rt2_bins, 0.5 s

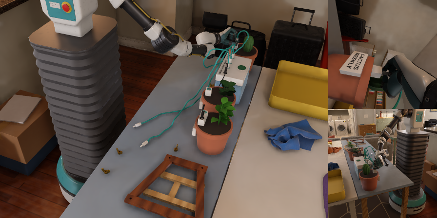R 441 -666 962, 22 -92 -32, 96 15 22, 0, tips 11 40 101, 18 55 111, 6 46 61, -10 43 56, -22 42 51. Base. Camera -1251 -875 1844, 73 27 -63, 36 -93 2

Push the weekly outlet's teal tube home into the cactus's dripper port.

0 129 130 128 128 128 128 254 128 128 128 128 128 128 128 128 128 128 128 128 128 128 128 128 128 128
